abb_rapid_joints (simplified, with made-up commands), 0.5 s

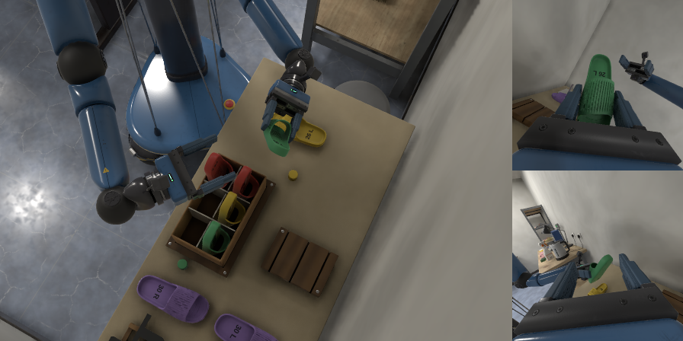R joints -6 52 43 -92 100 -79, 648 62 397, -26 96 -6, 96 25 -11, 76. L joints 18 -8 100 108 -47 100, 561 208 270, 86 -45 24, -51 -79 35, 56. Torso joints 745. Base. Camera 1005 59 1367, -31 7 -95, 21 98 0
T_ROB_R: MoveAbsJ [-5.7,52.5,43.0,-92.5,99.7,-78.5], v10, fine, tool0;
T_ROB_R: g_MoveTo 75.9;
T_ROB_L: MoveAbsJ [17.9,-8.2,99.9,107.6,-46.7,99.8], v10, fine, tool0;
T_ROB_L: g_MoveTo 56.3;
Set_torso [744.6];
Set_base [0.0,0.0,0.0];

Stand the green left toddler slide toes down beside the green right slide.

T_ROB_L: MoveAbsJ [19.1,5.9,87.7,108.2,-68.5,99.5], v150, fine, tool0;
T_ROB_L: g_MoveTo 53.7;
Set_base [0.1,-0.1,0.0];
